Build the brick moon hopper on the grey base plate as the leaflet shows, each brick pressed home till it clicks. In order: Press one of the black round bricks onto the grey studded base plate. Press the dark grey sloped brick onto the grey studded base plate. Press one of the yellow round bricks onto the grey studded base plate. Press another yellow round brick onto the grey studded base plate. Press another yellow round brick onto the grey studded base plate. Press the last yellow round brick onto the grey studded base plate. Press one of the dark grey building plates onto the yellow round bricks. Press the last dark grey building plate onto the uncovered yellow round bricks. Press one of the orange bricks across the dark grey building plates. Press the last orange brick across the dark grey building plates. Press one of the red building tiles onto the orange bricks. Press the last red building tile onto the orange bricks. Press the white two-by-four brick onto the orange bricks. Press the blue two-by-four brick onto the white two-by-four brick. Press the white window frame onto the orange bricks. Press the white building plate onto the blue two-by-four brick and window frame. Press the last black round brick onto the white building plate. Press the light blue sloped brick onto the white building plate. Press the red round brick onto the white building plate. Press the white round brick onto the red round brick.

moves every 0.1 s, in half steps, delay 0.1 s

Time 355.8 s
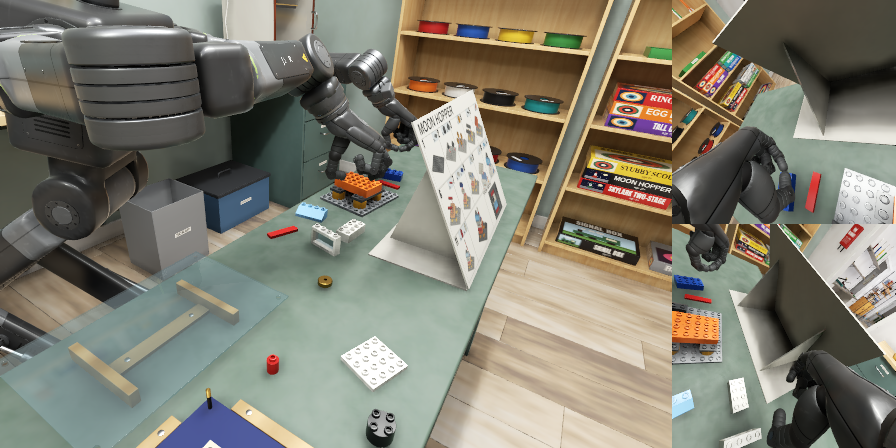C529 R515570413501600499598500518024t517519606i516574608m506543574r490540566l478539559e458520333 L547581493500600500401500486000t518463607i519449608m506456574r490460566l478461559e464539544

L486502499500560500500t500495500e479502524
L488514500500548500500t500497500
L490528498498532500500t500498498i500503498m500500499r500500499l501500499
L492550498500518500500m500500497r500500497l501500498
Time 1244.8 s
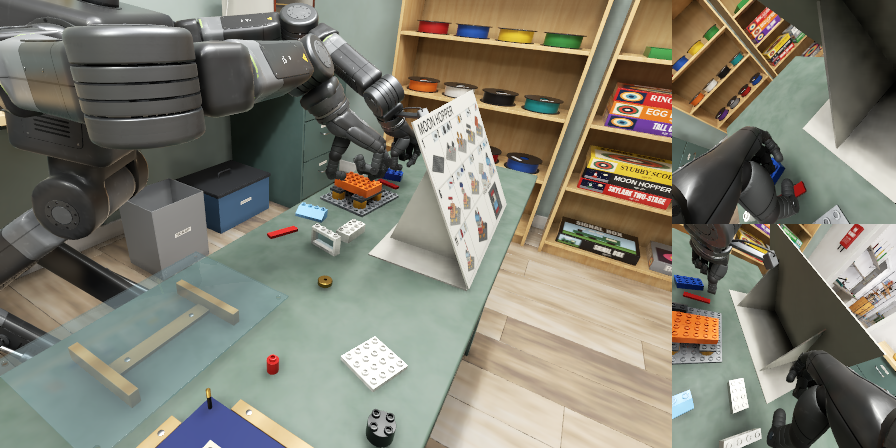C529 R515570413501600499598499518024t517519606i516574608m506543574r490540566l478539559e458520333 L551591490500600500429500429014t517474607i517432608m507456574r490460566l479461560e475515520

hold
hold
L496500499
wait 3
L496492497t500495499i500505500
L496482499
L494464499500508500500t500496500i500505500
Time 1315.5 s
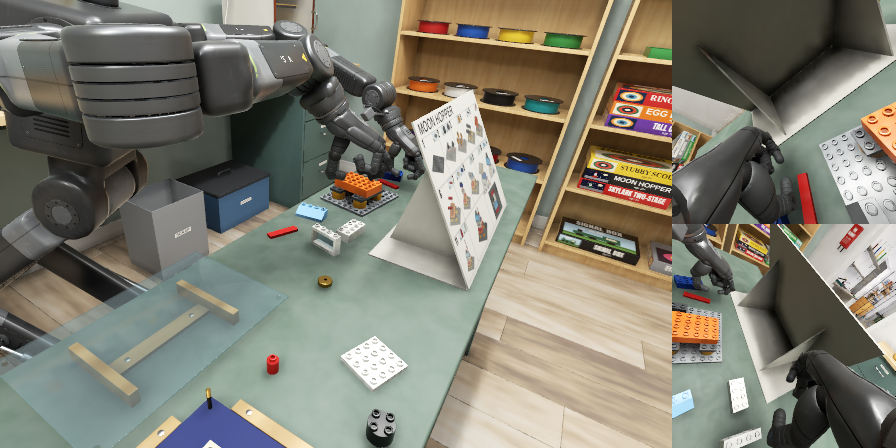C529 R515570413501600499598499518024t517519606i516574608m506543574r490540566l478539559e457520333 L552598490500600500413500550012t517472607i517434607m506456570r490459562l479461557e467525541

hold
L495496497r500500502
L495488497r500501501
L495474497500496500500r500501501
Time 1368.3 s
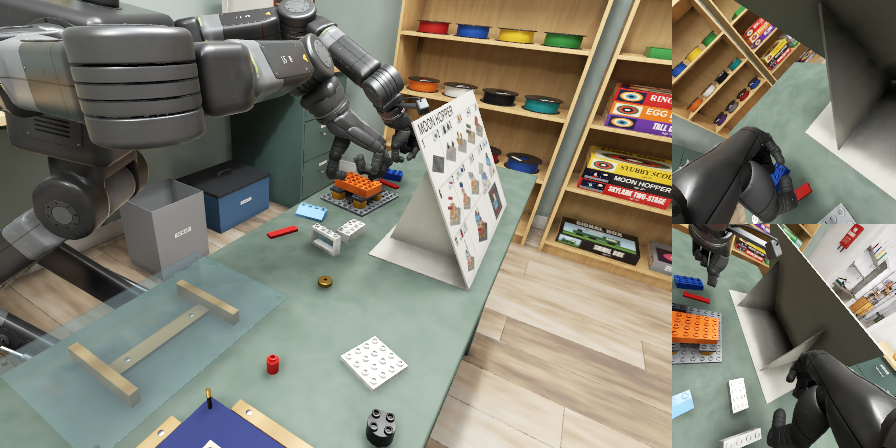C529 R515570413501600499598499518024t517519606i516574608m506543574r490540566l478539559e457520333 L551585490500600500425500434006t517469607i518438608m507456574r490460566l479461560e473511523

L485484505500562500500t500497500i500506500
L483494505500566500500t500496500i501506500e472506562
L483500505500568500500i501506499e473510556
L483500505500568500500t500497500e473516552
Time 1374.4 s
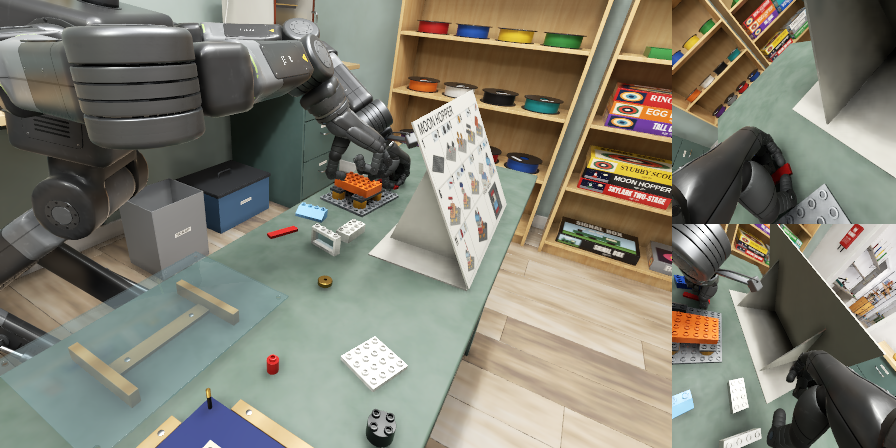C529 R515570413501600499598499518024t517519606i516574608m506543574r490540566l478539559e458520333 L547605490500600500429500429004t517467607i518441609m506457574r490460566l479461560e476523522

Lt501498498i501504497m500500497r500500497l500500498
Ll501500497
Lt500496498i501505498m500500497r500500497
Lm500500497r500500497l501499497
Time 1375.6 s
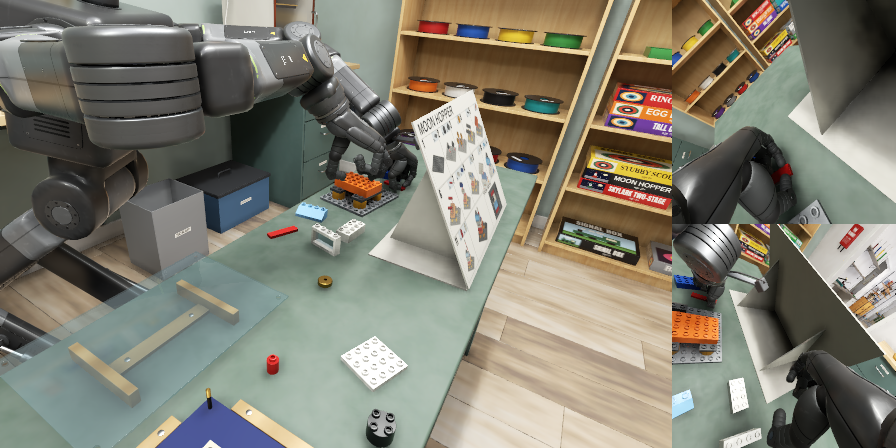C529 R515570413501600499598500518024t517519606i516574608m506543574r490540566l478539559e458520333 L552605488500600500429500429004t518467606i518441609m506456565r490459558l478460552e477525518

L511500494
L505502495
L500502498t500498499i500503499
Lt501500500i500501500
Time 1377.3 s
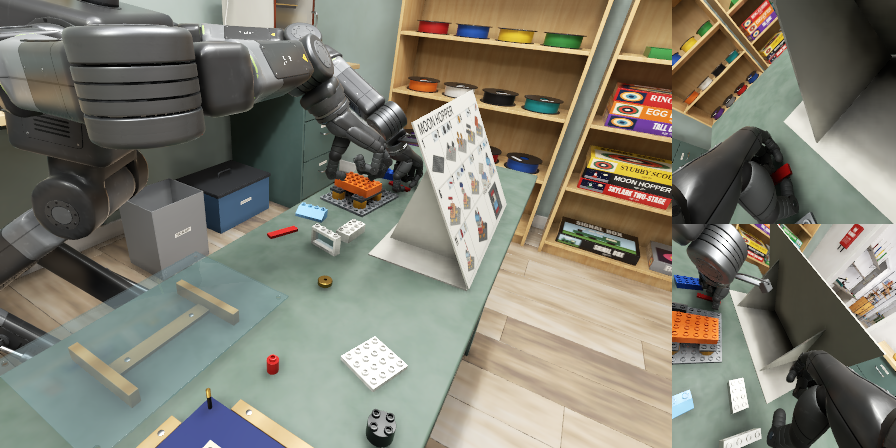C529 R515570413501600499598500518024t517519606i516574608m506543574r490540566l478539559e458520333 L555605487500600500429500429014t517474606i517432608m506456573r490460565l479460557e478525515

L493476503
L488466508
L481458513l500501501
L479458514
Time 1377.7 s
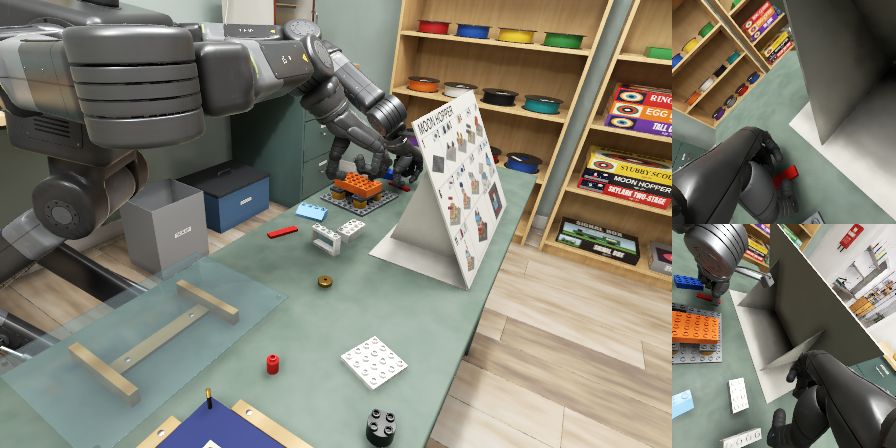C529 R515570413501600499598500518024t517519606i516574608m506543574r490540566l478539559e458520333 L554601488500600500429500429014t517474606i517432608m506456574r490460566l478460559e477523517

L481464513
L486474509l501500500
L491486504
L496494501
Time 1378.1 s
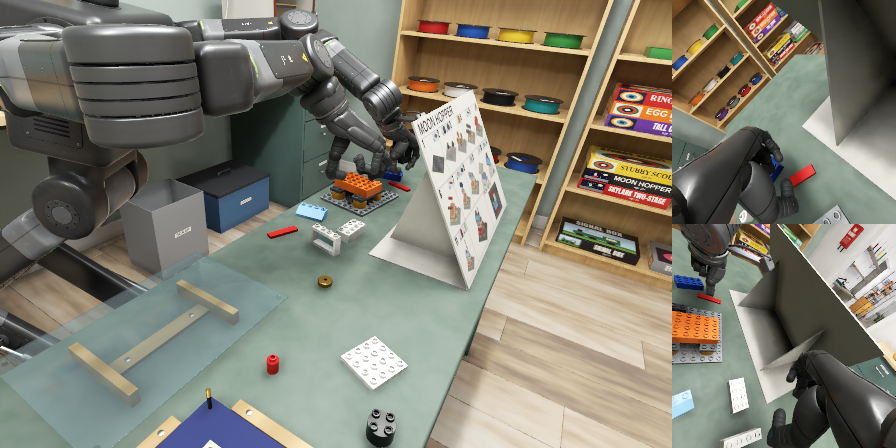C529 R515570413501600499598499518024t517519606i516574608m506543574r490540566l478539559e458520333 L551593491500600500429500429014t517473606i517432608m506456574r490460566l478461560e475518522

hold
hold
hold
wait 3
L495510497
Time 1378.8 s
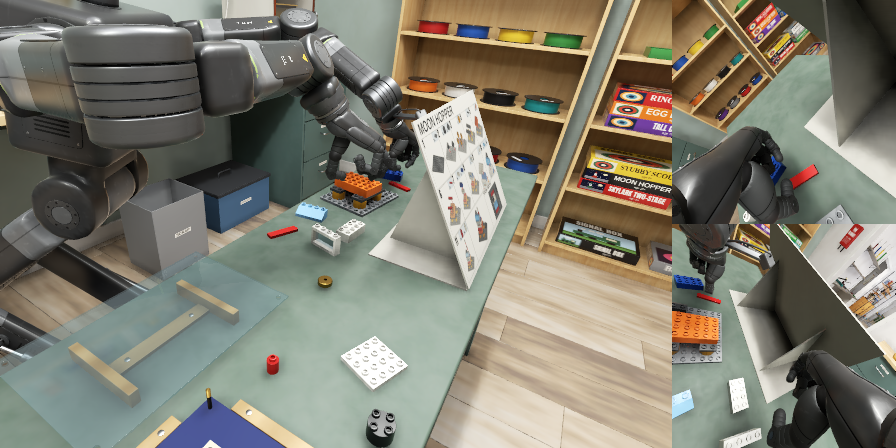C529 R515570413501600499598500518024t517519606i516574608m506543574r490540566l478539559e458520333 L551592492500600500429500429014t517474606i517432608m506456574r490460566l479461559e475518523

L493522496
L493536496e506522491
L495542497
L497542495
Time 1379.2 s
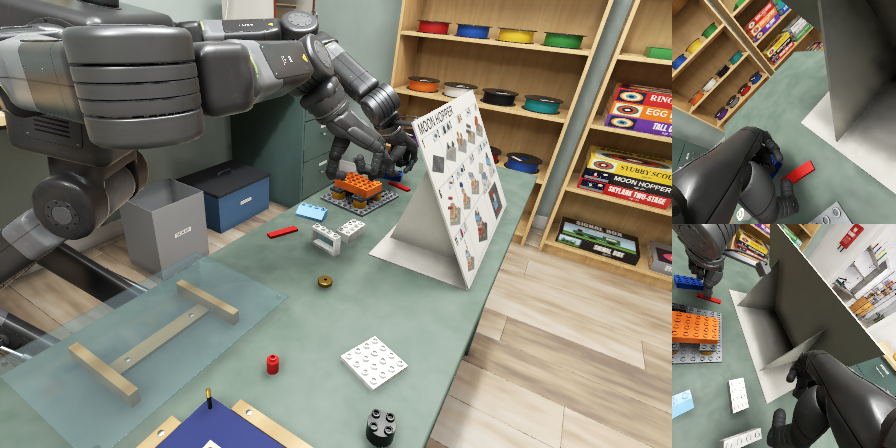C529 R515570413501600499598500518024t517519606i516574608m506543574r490540566l478539559e458520333 L550597491500600500429500429014t517474606i517432608m506456574r490460566l479461559e475519522

L496538497t500498500i500503500
L496528497t501495500i501505500
L496520499
Li500505500
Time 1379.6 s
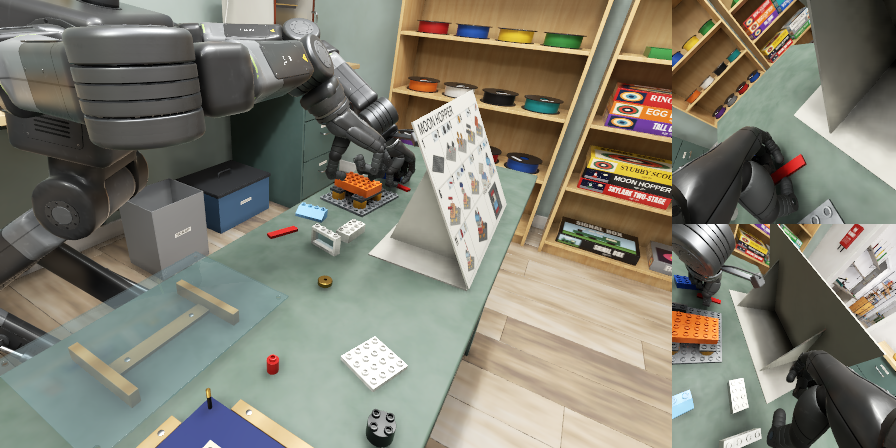C529 R515570413501600499598500518024t517519606i516574608m506543574r490540566l478539559e458520333 L550604491500600500429500429010t517471606i518435608m506456574r490460566l479461559e476523521

L496504499i500505500
Lt500499500i501505500
Lt500498500i501505500
Lt500497500i501505500
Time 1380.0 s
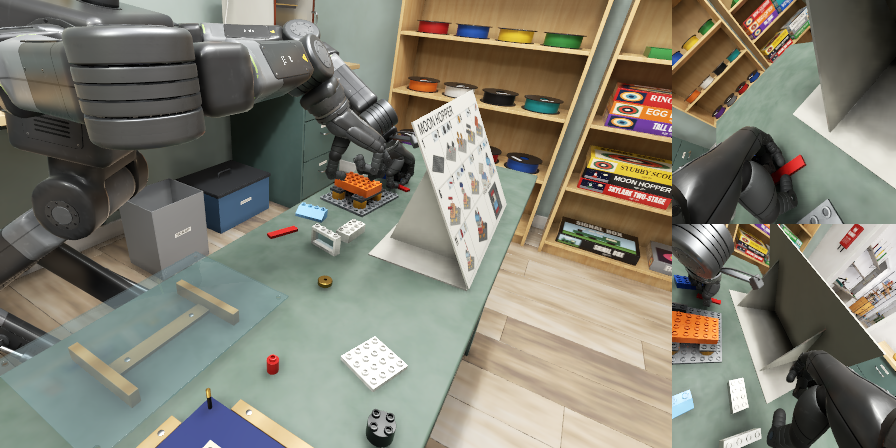C529 R515570413501600499598499518024t517519606i516574608m506543574r490540566l478539559e458520333 L550605491500600500429500429005t518468606i518441608m506456574r490460566l479461559e476524521

Lt500500499i500501499
L496502497t500497498i500503497m500500497r500500498l500499498
Lr500500497l500500497
Lt500496499i500505498m500500497
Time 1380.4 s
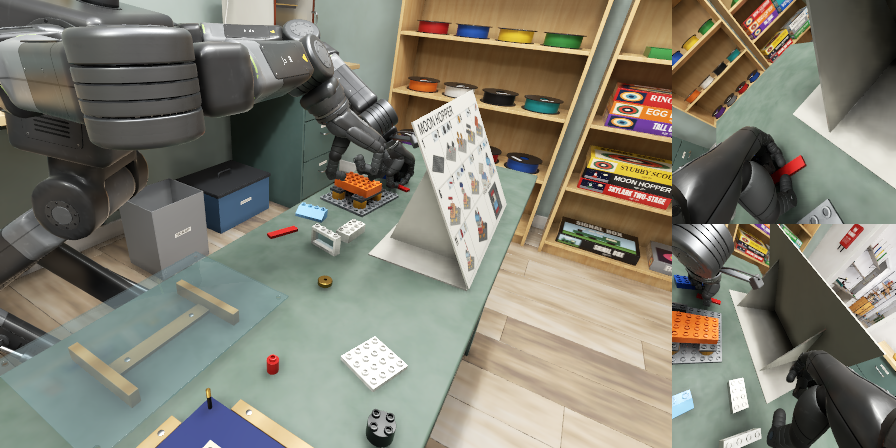C529 R515570413501600499598500518024t517519606i516574608m506543574r490540566l478539559e458520333 L550605491500600500429500429004t518468606i518441608m506456573r490460565l479461558e476524521

L496498499i501505498m500500497r500500497l501500498
L496496499m500500497r500500497l501499498
L496490497m500500497l501499498
L496482497500502500500m500500497r500500497l500500498
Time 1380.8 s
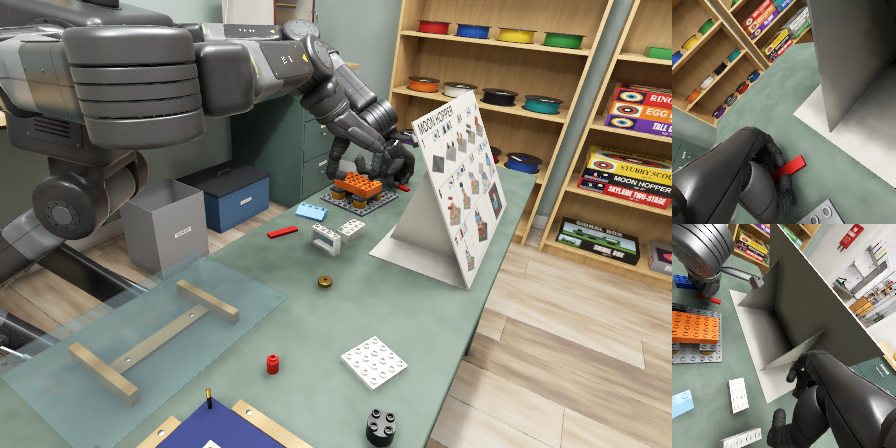C529 R515570413501600499598500518024t517519606i516574608m506543574r490540566l478539559e458520333 L550604491500600500429500429004t518467607i518441608m506456569r490460561l479460555e476524521

L493462493500508500500
L489434486500518500500m500500497r500499498l500499498e491464516
L481418472500534500500
L471422460500552500500
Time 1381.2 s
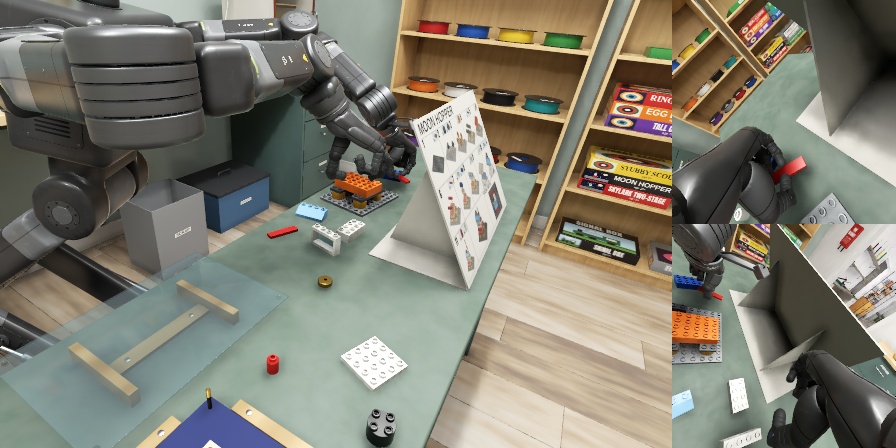C529 R515570413501600499598500518024t517519606i516574608m506543574r490540566l478539559e458520333 L549595489500600500424500436004t518467607i518441608m506456565r490459559l479460553e475519523

L465446450500564500500m500499499r499499499l500499499
L465472448500568500500e480486537
L464492446500570500500e484494531
L462500446500572500500
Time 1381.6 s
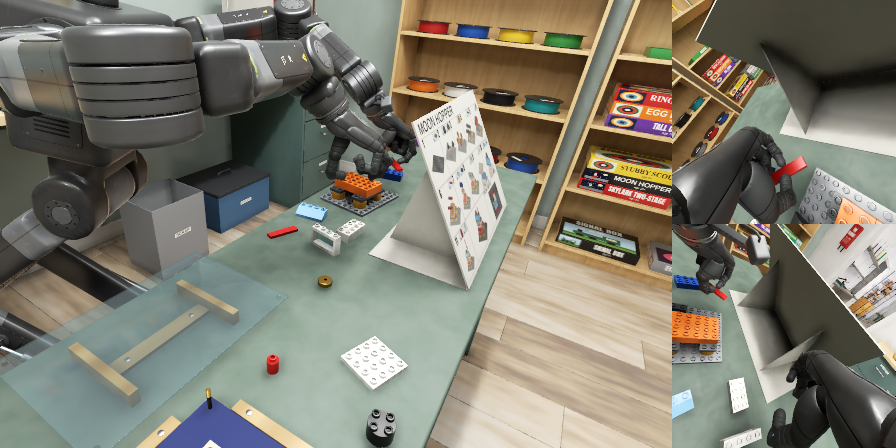C529 R515570413501600499598500518024t517519606i516574608m506543574r490540566l478539559e458520333 L543585480500600500403500475004t518467607i518441608m506455564r490458558l479458552e470511531

L462502446500572500500
L462502446500570500500
L462500446500570500500e495510513
L464500446498568500500e498510508
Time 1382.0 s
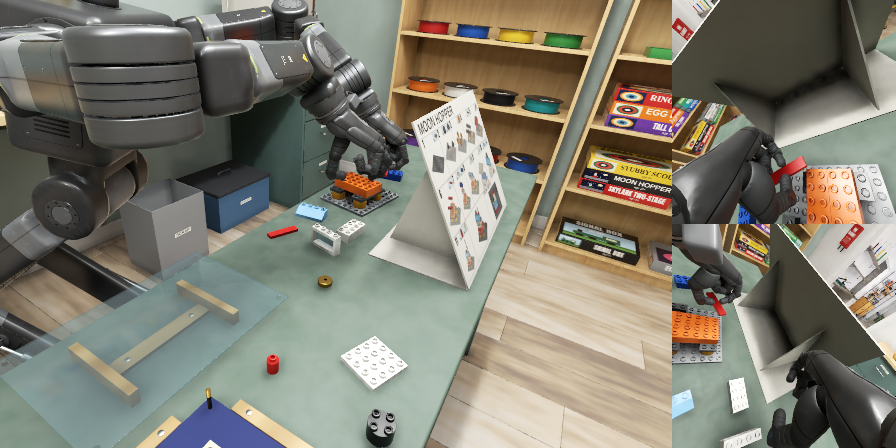C529 R515570413501600499598500518024t517519606i516574608m506543574r490540566l478539559e458520333 L536585469500600501403500524004t518467607i518441608m506455564r490458558l479458552e468511536

L469500453498562500500e498512508
L474504464500548500500
L482508476500532500500
L486518487500516500500
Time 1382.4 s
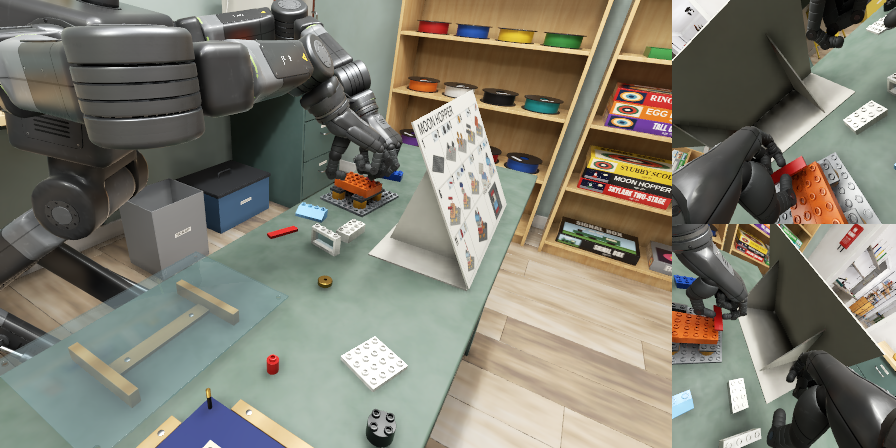C529 R515570413501600499598499518024t517519606i516574608m506543574r490540566l478539559e458520333 L530585461501600500419500559004t518467607i518441608m506455564r490458558l479458552e467512537

L491522494
L495520497
L496514497
hold
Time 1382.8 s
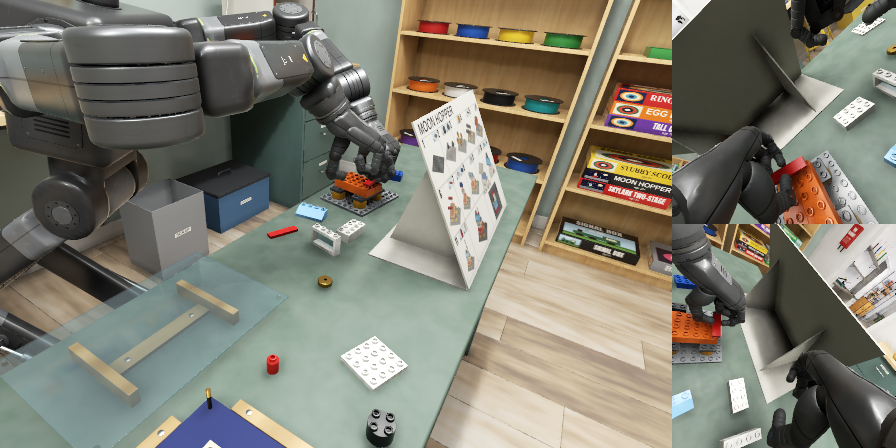C529 R515570413501600499598500518024t517519606i516574608m506543574r490540566l478539559e458520333 L530589460500600500422501563004t518467607i518441608m506455564r490458558l479458552e468514536

hold
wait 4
L496502499492500509500
L496504501485500513500
L496506501487500512500
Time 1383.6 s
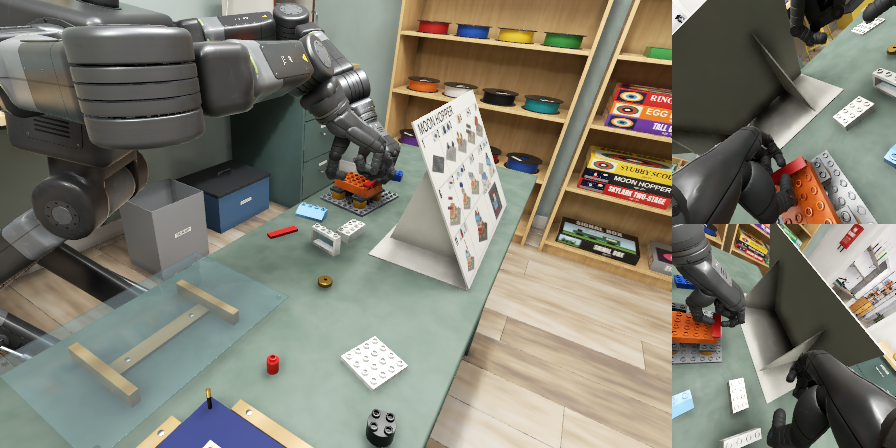C529 R515570413501600499598499518024t517519606i516574608m506543574r490540566l478539559e458520333 L529589460499600498422500563004t518467607i518441608m506455564r490458558l479458552e468515537

L494508499
L495508497
L496510497
L496508497
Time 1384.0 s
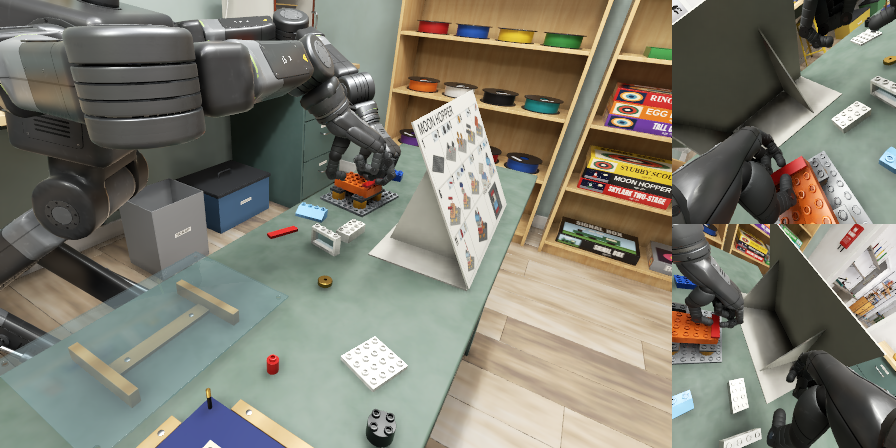C529 R515570413501600499598500518024t517519606i516574608m506543574r490540566l478539559e458520333 L529591460493599492422499563004t518467607i518441608m506455564r490458558l479458552e468518538

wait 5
L496502497
L496504497
hold
L496508497
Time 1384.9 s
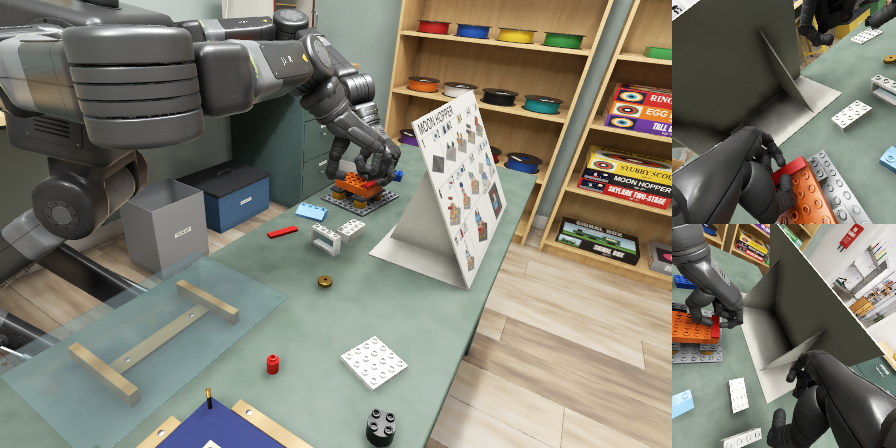C529 R515570413501600499598500518024t517519606i516574608m506543574r490540566l478539559e458520333 L529591460493599492422500563004t518467607i518441608m506455564r490458558l479458552e468518538

L496512497
L496514497
L496516497
hold
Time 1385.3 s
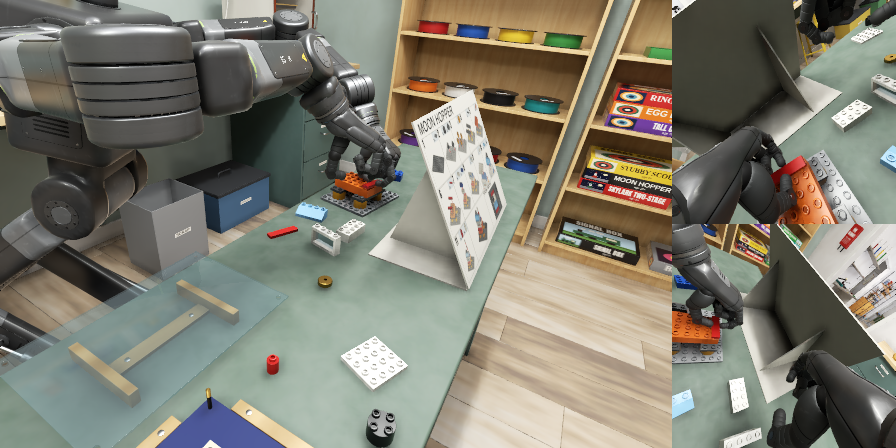C529 R515570413501600499598499518024t517519606i516574608m506543574r490540566l478539559e458520333 L529592460494599492422500563004t518467607i518441608m506455564r490458558l479458552e468519538

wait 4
L494508499t500498499i500502500
L494502499502500498500t500500501i500501500e500500500
L495500497509500494500t500501500i500499500e504490491
L493498495515500487500t500503501i500498500
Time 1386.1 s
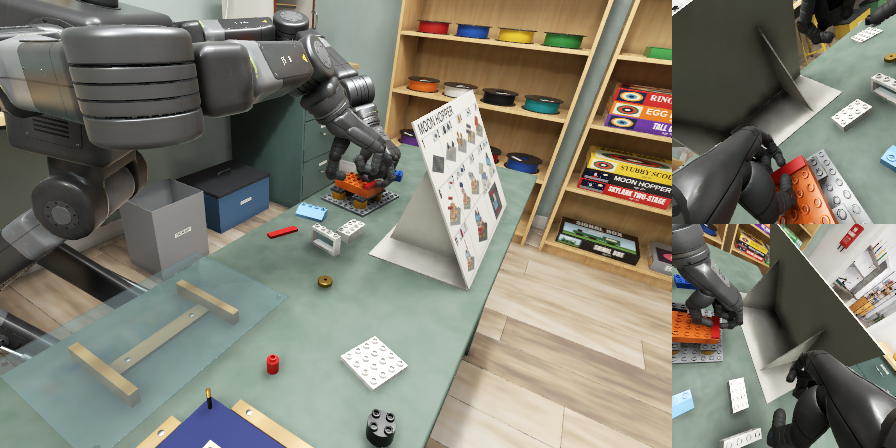C529 R515570413501600499598500518024t517519606i516574608m506543574r490540566l478539559e458520333 L529592460494600493422500563004t518467606i518441608m506455564r490458558l479458552e468518538

L493490495513500488500t500503500i500497500
L493482495t499497500i500503500m500501510r500502508l500503508
L490486490t499494500i500505500
L485494485t500495500r500501507
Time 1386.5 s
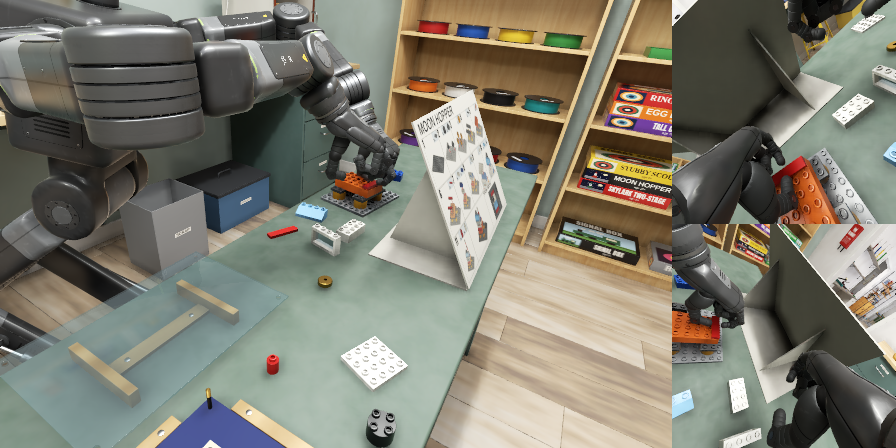C529 R515570413501600499598499518024t517519606i516574608m506543574r490540566l478539559e458520333 L529590460500600500422500562007t518469607i518439608m506456566r490459559l479459554e468514536

L486500487t501497500i501505500
L491502492i501505500
L495508497t500498500i501505500
L495512497t499497499i500503499
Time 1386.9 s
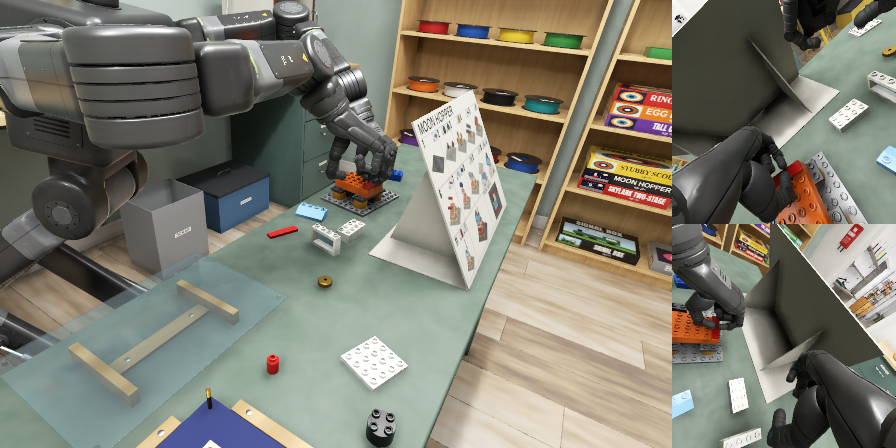C529 R515570413501600499598499518024t517519606i516574608m506543574r490540566l478539559e458520333 L528589458500600500422500562000t518464607i519446608m506456574r490460566l478461560e468514535

L496516497
L496514497t500496500
L496516499t500496500
L494518499t500496500
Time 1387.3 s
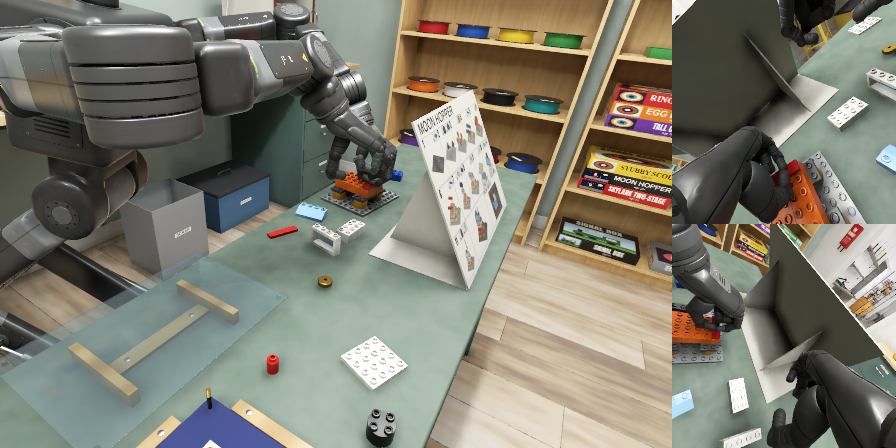C529 R515570413501600499598499518024t517519606i516574608m506543574r490540566l478539559e458520333 L528591458500600500422500562000t517461606i519449607m506456574r490460566l478461560e469515535

L496522499t501498498i501503499e505512495
L496526499t502491494i502509495m500500498r500500497l501499498
Lt503485490i503515491m500500497
L492524500t503482489i503515490m500500497r500500497l501499497
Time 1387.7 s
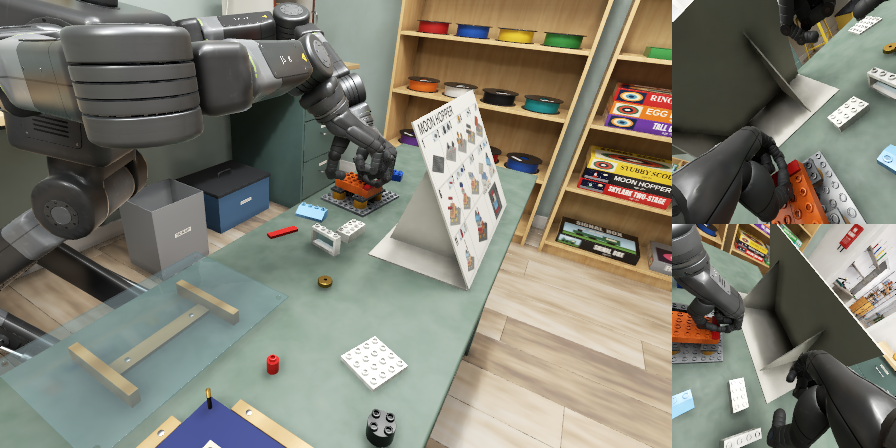C529 R515570413501600499598499518024t517519606i516574608m506543574r490540566l478539559e458520333 L528592458501600499422501562000t518460605i520450606m506456573r490460566l478461559e469515535

Lm500500497r500500497l501500497
Lm500500497
Lm500500497r500500497l500500498
Lm500500497r500499497l500500498
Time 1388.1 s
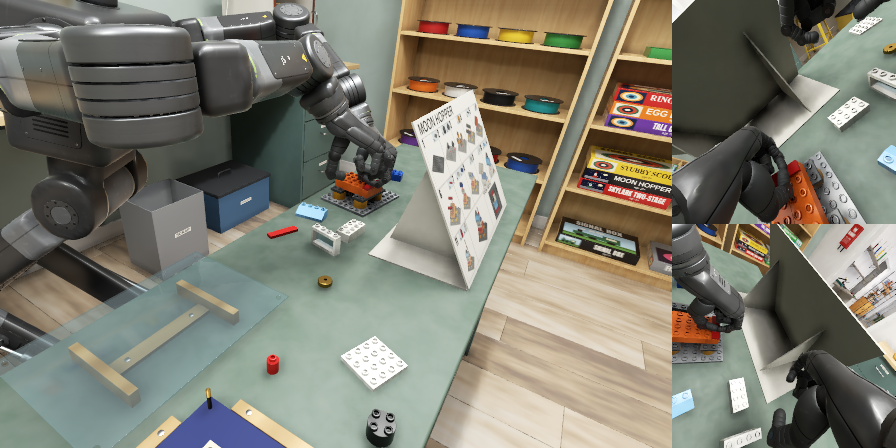C529 R515570413501600499598499518024t517519606i516574608m506543574r490540566l478539559e458520333 L528592458501600499422502562000t518460605i520450606m507456569r490460562l479461556e469515535

Lm500500497l500500498
Lm500500497r500499497l500499498
Lm500500497l500499498
L492516500r500499498
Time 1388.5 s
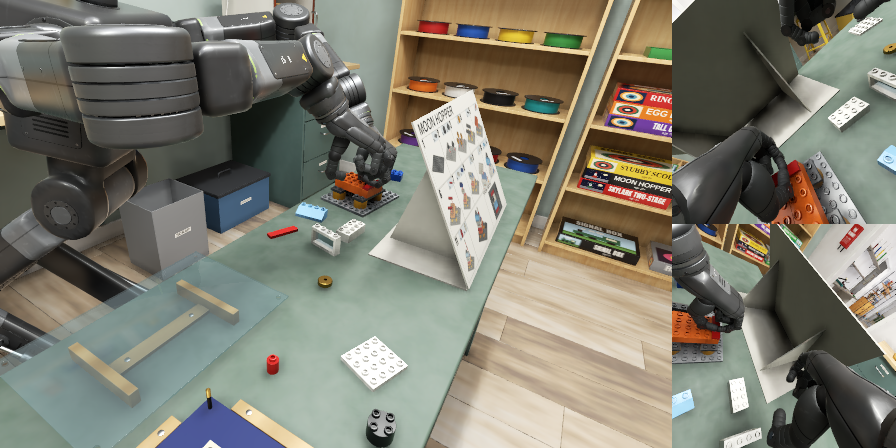C529 R515570413501600499598499518024t517519606i516574608m506543574r490540566l478539559e458520333 L528592458501600499422502562000t518460605i520450606m507456565r490459558l479460553e469515535

L492504500m500499498l500499498
L494494501t503485491i503513492m500499500r500499500l500499500
L494488501t501494497i501504497m500500504r500500503l500500502
L494482499t500505500i499492500m500501509r500501508l501502506
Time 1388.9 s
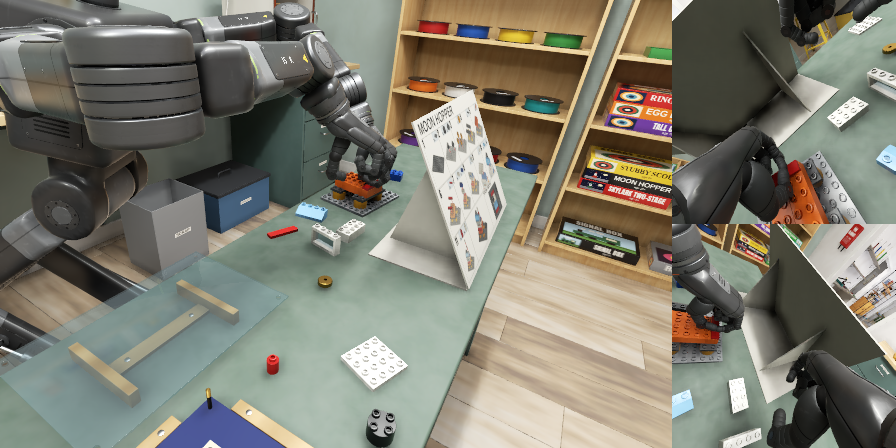C529 R515570413500600499598500518024t517519606i516574608m506543574r490540566l478539559e458520333 L528591458500600500422500562000t517459605i520450606m507455563r490458557l478459551e469515535

L493480496t500510502i498488501m500501506l501502507
L480468496500502500500t500505502i499493502m499500506r500500504
L460450496500504500500t500507501i499493501m500500502r500500502l500500502e482474521
L428444492500506500500t500508500i499493500m500500502r500500502l500500501e474466528
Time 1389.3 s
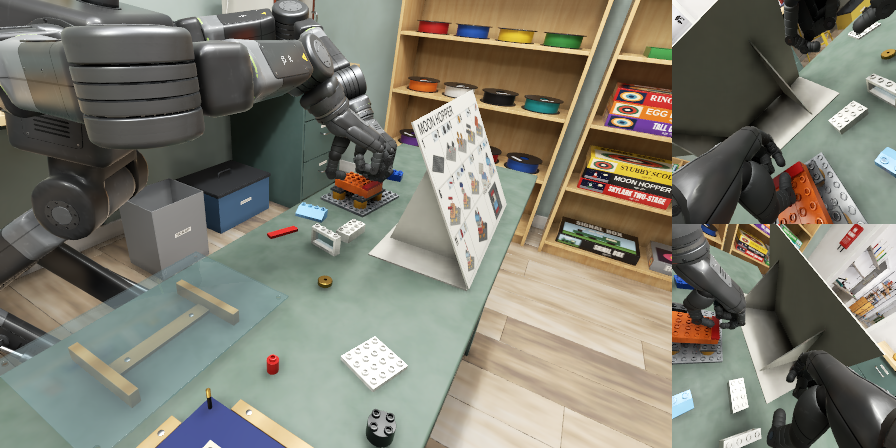C529 R515570413501600499598499518024t517519606i516574608m506543574r490540566l478539559e458520333 L527587458500600500422500563003t517466607i518440607m506456571r490459564l479461559e468512536

L396454481500510500500t500508501i499493500m500500502e471470531
L378472466500514500500t500504500e480484520
L379490450502514500500e496490501
L391502434502514502500r500501500e512496480
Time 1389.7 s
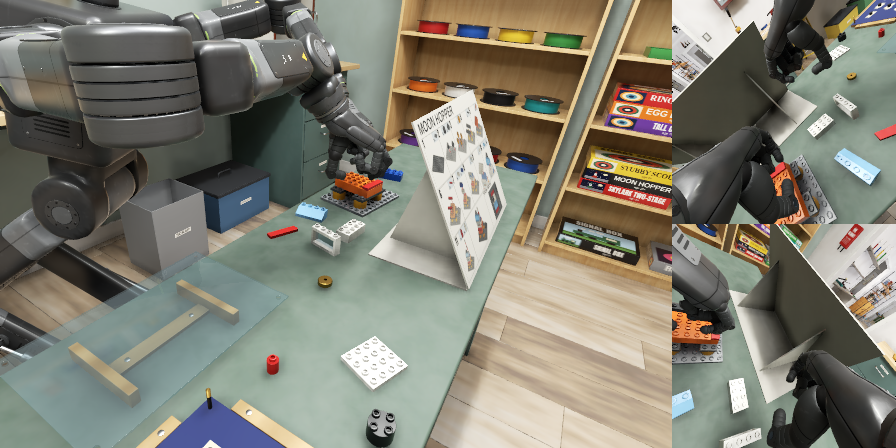C529 R515570413501600499598499518024t517519606i516574608m506543574r490540566l478539559e457520333 L509577455501600499426501568014t517474607i517433608m506457574r490459566l479461559e462505541

L402504417502516502500e525494458
L415502402500516502500e535498436
L429502386500516500500e542498412
L446512390500512500500e539508408
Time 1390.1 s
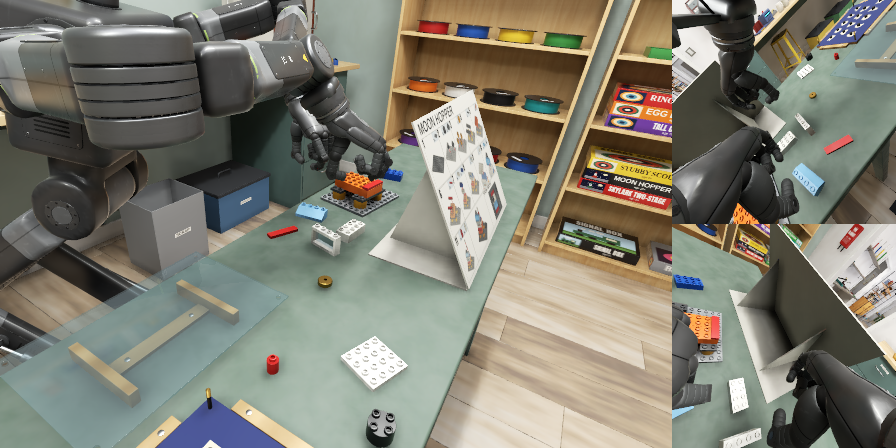C529 R515570413501600499598500518024t517519606i516574608m506543574r490540566l478539559e458520333 L489577440500600500434500575014t517473607i517432608m506456574r490460566l479461560e467503531

L466528406500510500500e532520419
L480546437
L490564469
L496566491
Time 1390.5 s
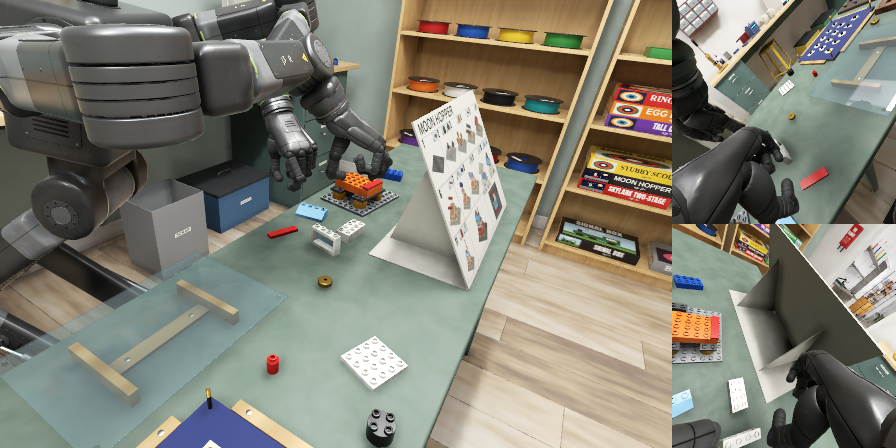C529 R515570413501600499598499518024t517519606i516574608m506543574r490540566l478539559e458520333 L482581421500600500439500580014t517473607i517432608m506456574r490460566l479461560e475505513

L498548498
L496526497500502500500
L496512497
hold
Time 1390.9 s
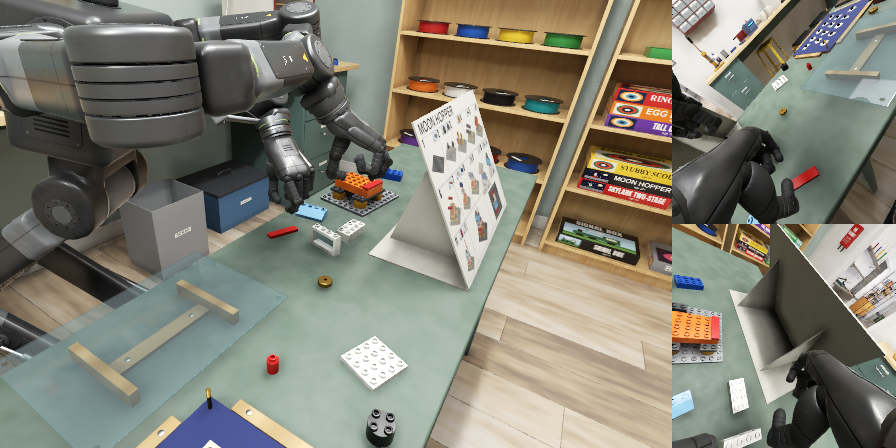C529 R515570413501600499598500518024t517519606i516574608m506543574r490540566l478539559e458520333 L481591420500600500440500580014t517473607i517432608m506456574r490460566l479461560e477513511

hold
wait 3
L498502500
hold
hold
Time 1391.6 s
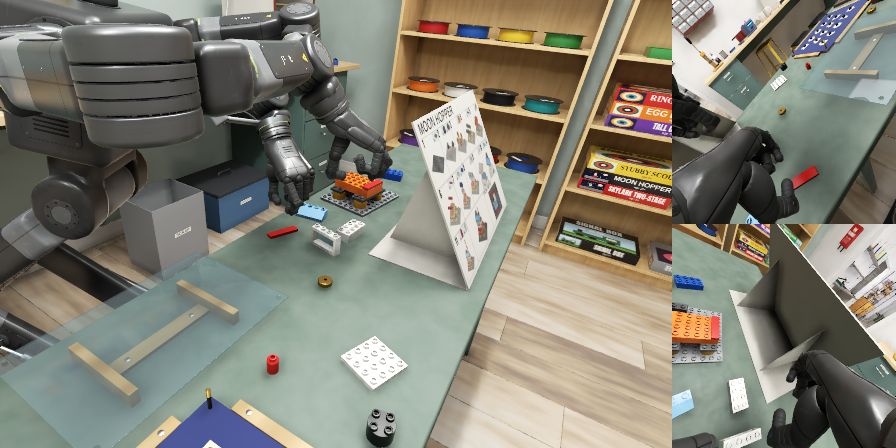C529 R515570413501600499598499518024t517519606i516574608m506543574r490540566l478539559e458520333 L481591420500600500440500580014t517473607i517432608m506456574r490460566l479461560e477514511

hold
L498502498
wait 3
L496514499
L498526502
L498540502e503526507
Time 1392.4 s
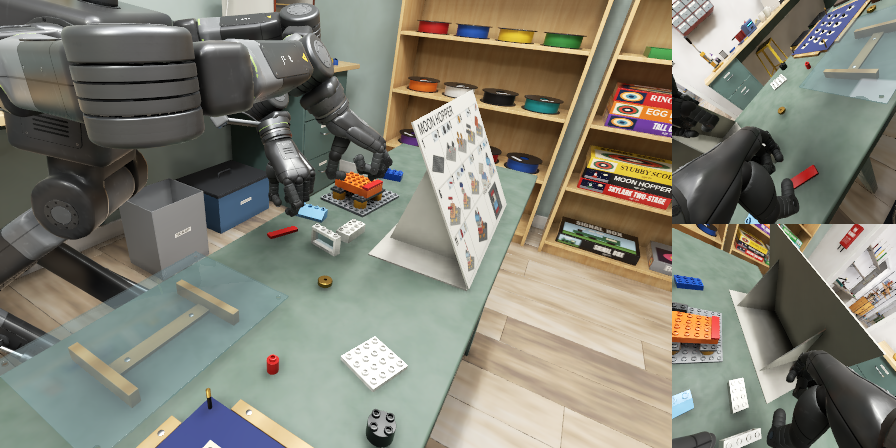C529 R515570413501600499598499518024t517519606i516574608m506543574r490540566l478539559e458520333 L481593420500600500440500580014t517473607i517432608m506456574r490460566l479461560e477514511

L498546502
L496550499
L498544500t500497500i500503500
L498534500t500495500i500505500
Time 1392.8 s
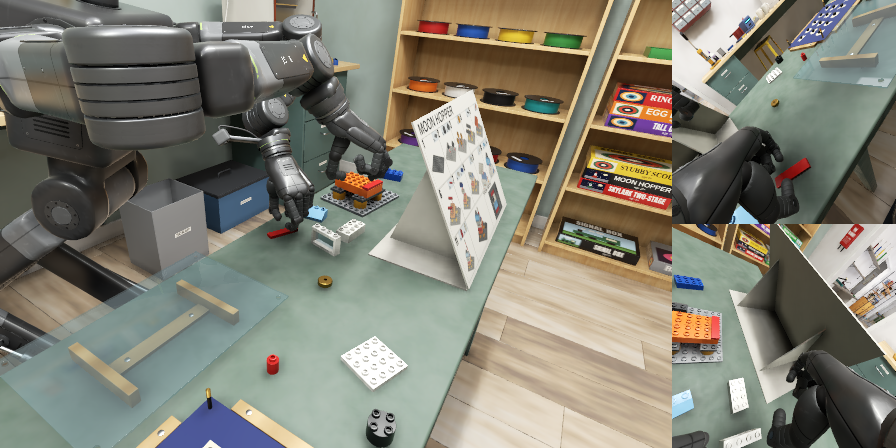C529 R515570413501600499598500518024t517519606i516574608m506543574r490540566l478539559e458520333 L482601421500600500440500580014t517473607i517432608m506456574r490460566l479461560e478521511

L498522498
L496512497i501505500
Li501505500
Lt500499500i501505500
